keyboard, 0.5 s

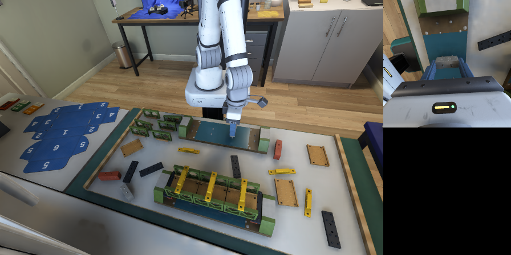R 117 526 496, 0 100 0, -30 0 -95, 54. Camera 599, -7 72 70, 100 10 0

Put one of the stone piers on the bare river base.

> f11 x8
